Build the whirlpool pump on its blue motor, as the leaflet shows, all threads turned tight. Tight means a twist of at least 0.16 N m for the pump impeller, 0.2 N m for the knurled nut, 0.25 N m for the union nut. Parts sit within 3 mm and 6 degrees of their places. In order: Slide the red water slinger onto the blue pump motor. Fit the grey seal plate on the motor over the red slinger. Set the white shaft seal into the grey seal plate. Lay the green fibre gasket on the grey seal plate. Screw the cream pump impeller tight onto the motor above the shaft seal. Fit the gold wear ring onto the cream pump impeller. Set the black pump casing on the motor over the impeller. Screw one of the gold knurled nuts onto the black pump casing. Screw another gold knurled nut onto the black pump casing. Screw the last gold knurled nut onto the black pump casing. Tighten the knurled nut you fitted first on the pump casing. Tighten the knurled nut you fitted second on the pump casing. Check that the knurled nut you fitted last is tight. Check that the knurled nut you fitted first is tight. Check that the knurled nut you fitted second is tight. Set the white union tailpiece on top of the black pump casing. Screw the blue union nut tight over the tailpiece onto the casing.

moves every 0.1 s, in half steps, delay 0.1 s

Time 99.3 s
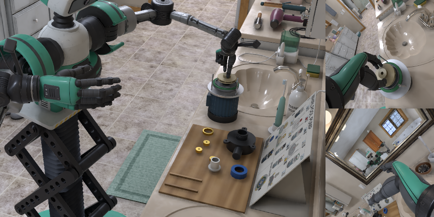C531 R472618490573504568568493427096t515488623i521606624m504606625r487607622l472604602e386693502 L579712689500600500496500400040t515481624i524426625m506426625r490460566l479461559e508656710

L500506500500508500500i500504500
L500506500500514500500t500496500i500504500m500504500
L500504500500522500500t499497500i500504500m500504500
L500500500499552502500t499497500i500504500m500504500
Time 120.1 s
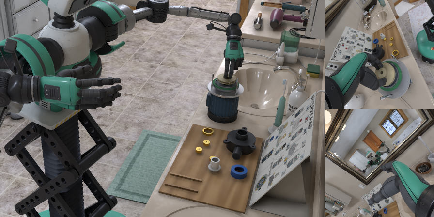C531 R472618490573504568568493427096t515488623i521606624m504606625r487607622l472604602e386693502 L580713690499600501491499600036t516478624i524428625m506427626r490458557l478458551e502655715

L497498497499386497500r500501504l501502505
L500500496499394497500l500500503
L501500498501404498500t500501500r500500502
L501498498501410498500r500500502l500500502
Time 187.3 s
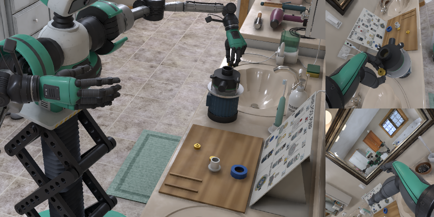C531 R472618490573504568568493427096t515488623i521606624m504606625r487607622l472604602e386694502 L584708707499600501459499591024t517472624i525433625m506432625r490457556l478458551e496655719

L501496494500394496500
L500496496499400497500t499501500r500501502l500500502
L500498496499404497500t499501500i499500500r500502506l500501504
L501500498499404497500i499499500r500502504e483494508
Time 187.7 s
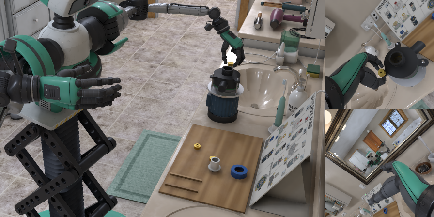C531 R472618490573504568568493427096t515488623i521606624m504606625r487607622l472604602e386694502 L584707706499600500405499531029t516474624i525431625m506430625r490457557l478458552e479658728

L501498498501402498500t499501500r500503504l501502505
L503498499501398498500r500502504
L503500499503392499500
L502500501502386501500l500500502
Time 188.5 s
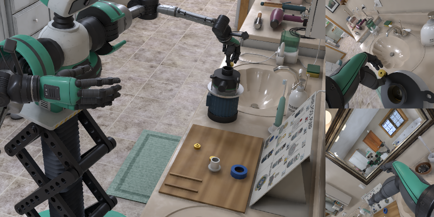C531 R472618490573504568568493427096t515488623i521606624m504606625r487607622l472604602e386694502 L585707706501600499454500411030t515475624i524430625m506430625r490461565l478460559e495655720

L499498497503414503500e569492443
L499498497503458503500
hold
hold
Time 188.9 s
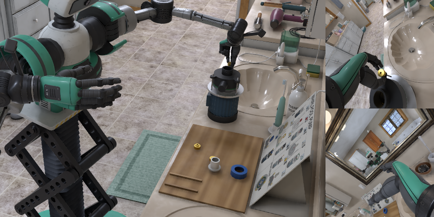C531 R472618489573504568568493427096t515488623i521606624m504606625r487607622l472604602e386694502 L585707705501600500512500401030t515475624i524430625m506430625r490460566l479461560e508654710

hold
hold
hold
L501502498
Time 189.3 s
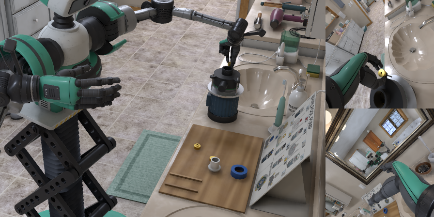C531 R472618490573504568568493427096t515488623i521606624m504606625r487607622l472604602e386694502 L585707705500600500512500401030t515475624i524430625m506430625r490460566l479461560e508654710

L500502500
hold
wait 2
Lt500498500i500503500m500503500
L500498500500504500500t500497500i500504500m500504500
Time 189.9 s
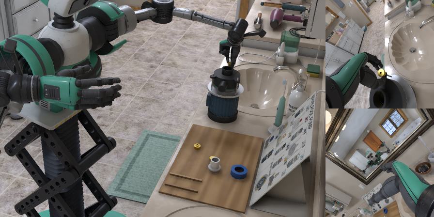C531 R472618490573504568568493427096t515488623i521606624m504606625r487607622l472604602e386694502 L585708705500600500512500401030t515475624i524430625m506430625r490460566l479461560e508654710

L500498500500508500500m500504500
L500500500500510500500t500497500i500504500m500504500
L500500500500516500500i500504500m500504500
L500500500500530500500t500497500i500504500m500504500
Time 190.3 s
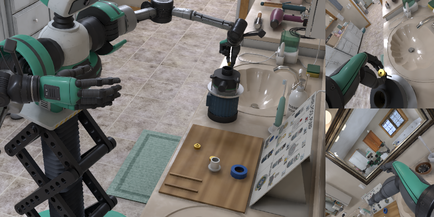C531 R472618490573504568568493427096t515488623i521606624m504606625r487607622l472604602e386694502 L585708705500600500506500400022t515472624i524435625m506435625r490460566l479461560e507654711

L498500499497562501500t500502500i500504500m500499500
L497502501497594501500i500502500
L497502501497610501500t500494499m500504499r500500499l500500499
L498500499500614500500t501485497i499506498m500508498r500500497l500500497
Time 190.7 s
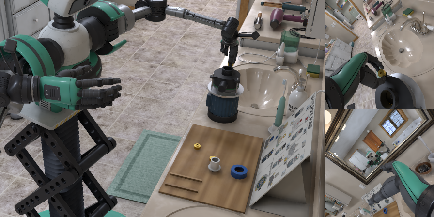C531 R472618490573504568568493427096t515488623i521606624m504606625r487607622l472604602e386694502 L585708706500600500458500409022t515473624i524437626m506435625r490460566l479461560e494655721

L499500497498616499500t502480494i498509497m500510496e417512544
L499500497498614499500t501482494m500510496r500500497l501500497
L498498499498608499500t500482494i498510497m500511496r500500497l501499497
L500498500498604499500r500500497e466508513
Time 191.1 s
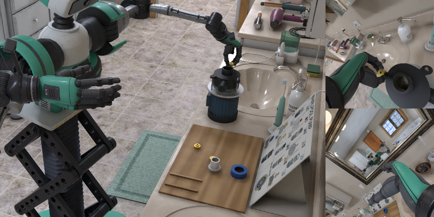C531 R472618490573504568568493427096t515488623i521606624m504606625r487607622l472604602e386694502 L584708706499600500409500458017t517469624i523438625m506437625r490460563l479461557e483657726

L500500500498600499500r500500497l500500498
L500498500497598501500r500500497l500500498
L499500502497596501500
L499500502497600501500
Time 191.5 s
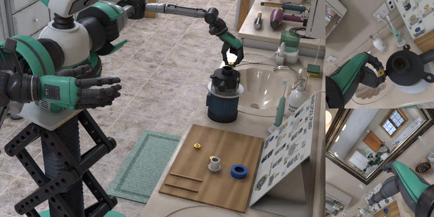C531 R472618490573504568568493427096t515488623i521606624m504606625r487607622l472604602e386694502 L584708706499600501406499535017t517470624i523439625m507437625r491460559l479461553e481658727

L499500502497604501500t499482494i499509497r499499498l500499498
L499498502499610502500
L500498504500610500500
L501498503500598500500m499511495r500498499l500499499
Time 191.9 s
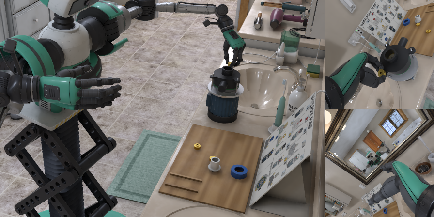C531 R472618490573504568568493427096t515488623i521606624m504606625r487607622l472604602e386694502 L584708706500600500446500584017t516469624i524439625m507437625r490459557l479460552e492657722

L500498504500584500500e597482418
L500496504499570502500
L501494503502544501500
L500498500502518501500t498484495m500512495
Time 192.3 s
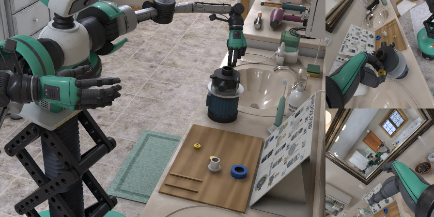C531 R472618489573504568568493427096t515488623i521606624m504606625r487607622l472604602e386694502 L585708706500600499508501600017t517469624i524438625m506437625r490458556l478459551e514654703

hold
hold
L500498504502494501500t498487496i499508497m500509496
L503498508502484501500t500496499i500502499m500503499
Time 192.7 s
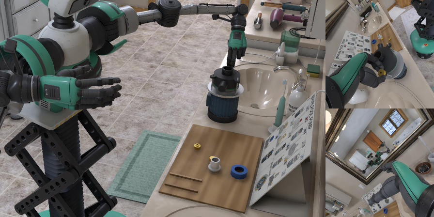C531 R472618490573504568568493427096t515488623i521606624m504606625r487607622l472604602e386694502 L585708706501600499512501599017t516469624i524438625m506437625r490458556l478459551e514654702

L500498509502462501500t500501500i500499500m500499500
L499500506503440499500t500502500i499499500
L498500504501426498500t500503500i499499500m500499500
L498502499501410498500t500503500i499499499m500499499
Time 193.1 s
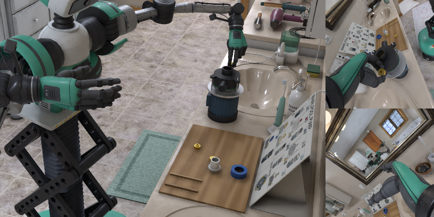C531 R472618489573504568568493427096t515488623i521606624m504606625r487607622l472604602e386694502 L585708706500600500483500598021t516470624i525434626m506434626r490458556l478459551e502654715

L499502497501392498500t500505500i499496499m500496499r500501501l500501501
L500500496501386498500t499504500i499496499m500496499r500503503l501502503e401528552
L500498496500390496500i499496500m500497500r500502506l500502505
L501496494500396496500i500499500
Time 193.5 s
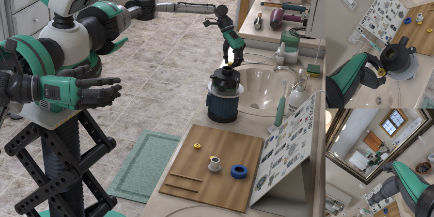C531 R472618490573504568568493427096t515488623i521606624m504606625r487607622l472604602e386694502 L584708707498600501428498570029t516474624i524431625m506431625r490459557l478460552e487658725

L500496496500402496500t499501500r500500503l500500502
L502496496502404496500m500501500r500500502l500499503e483496508
L503498497502402496500r500500502
L503498499501398498500r500500502l501500502
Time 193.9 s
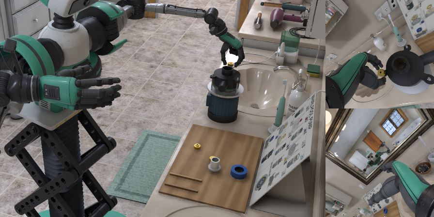C531 R472618490573504568568493427096t515488623i521606624m504606625r487607622l472604602e386694502 L584708706499600500400499498031t515476624i524430625m506430625r490460563l478460557e479658728

L503498499501392498500r500500502l501500501
L503496499503386499500r500500502
L503496499503382499500l500500501
L503496499504382500500
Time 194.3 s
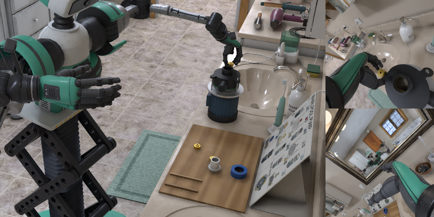C531 R472618490573504568568493427096t515488623i521606624m504606625r487607622l472604602e386694502 L584708706500600499422499437031t515476624i524430625m506430625r490460565l479460558e486656725

L503498499504382500500l500501501
L501498498502382501500e592488431
L501498498502414501500
L501494498502458501500
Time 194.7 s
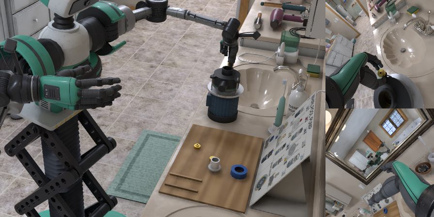C531 R472618490573504568568493427096t515488623i521606624m504606625r487607622l472604602e386693502 L585708705501600499503499400031t515476624i524430625m506430625r490460566l479461560e507654711

hold
hold
hold
hold
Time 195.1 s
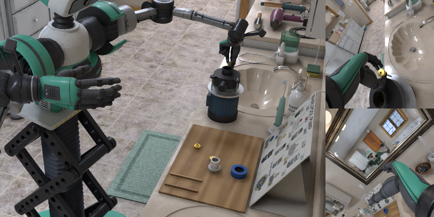C531 R472618490573504568568493427096t515488623i521606624m504606625r487607622l472604602e386694502 L585708705500600499512499401031t515476624i524430625m506430625r490460566l479461560e508654710

L500500500500502500500t500498500i500502500m500503500
L500500500500504500500t500496500i500503500m500505500
L499498502500508500500i500503500
L499498502500510500500i500503500m500505500
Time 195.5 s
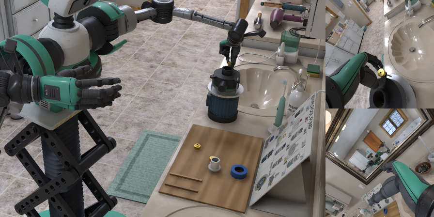C531 R472618490573504568568493427096t515488623i521606624m504606625r487607622l472604602e386694502 L585708705500600500511500401027t515474624i524431625m506433625r490460566l479461560e508654710

L500500500500518500500t500497500i500503500m500505500
L500500500500530500500i500503500m500505500
L500500500500562500500t500502501i500503501m500499500
L498502499500592500500i500504500
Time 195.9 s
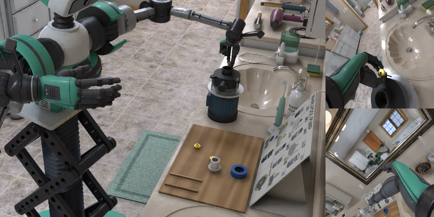C531 R472618490573504568568493427096t515488623i521606624m504606625r487607622l472604602e386694502 L585708706500600500498500400021t515472624i524435625m506437626r490460566l479461560e505654712

L498502499499610502500t499502500i500505500m500499499
L498500499497614501500t500498499i500501499m500502499
L498500499497616501500t500490498i499504499m500505499r500500499l500500499e417512544
L498500499498614499500t501483495i498507497m500508497r500500497l501500497
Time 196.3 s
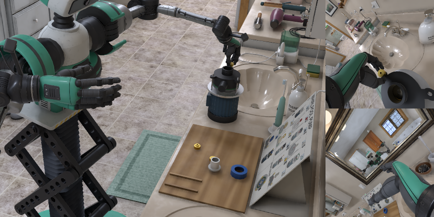C531 R472618490573504568568493427096t515488623i521606624m504606625r487607622l472604602e386694502 L585708706499600500433500426022t515473624i524438625m506436625r490460566l479461560e490655723

L498498499498608499500t501479494i498510497m500510496e443516525
L498498499496604498500t501481494r500500497l501499497
L499498502496600498500i499510497r500500497l501499497
L499498502498596499500
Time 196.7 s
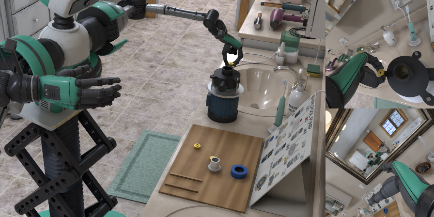C531 R472618490573504568568493427096t515488623i521606624m504606625r487607622l472604602e386694502 L584708706499600501400499493017t516470624i523438625m506437625r490460563l479461557e479658728

L501498503498596499500r500500497l500500498
L502498501497600501500
L501498503497604501500r500499497l500500498
L501498503499610502500
